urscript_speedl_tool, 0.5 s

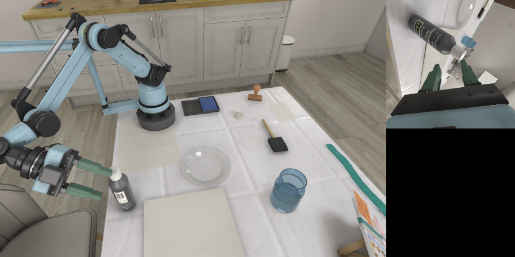R -223 428 294, 86 50 -4, 42 -67 61, 48. Camera 590, -2 67 74, 100 3 0

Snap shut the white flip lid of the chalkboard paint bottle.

speedl(in_tool([0.009, -0.011, 0.008, 0.00, 0.00, 0.00]), a=5)
rq_move(127)
